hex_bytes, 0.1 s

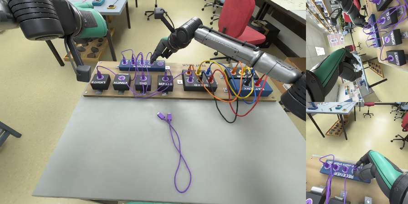R -2 342 528, -59 81 -2, 14 13 98, 1, tips 13 36 125, 16 59 127, 7 45 63, -10 43 56, -22 42 51. L -193 192 401, -56 57 60, -74 -3 -67, 13, tips 15 -27 124, 15 -67 125, 6 -44 74, -10 -40 66, -22 -39 60. Base. Head 0 40. Camera 399, 0 77 64, 100 0 0

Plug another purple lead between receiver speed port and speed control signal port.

7FF7F880079180C7EDFFF800800800800800800800800800800800800800800800800800800800800800DD3800800800800800800800800800800800800800800800800800800800800
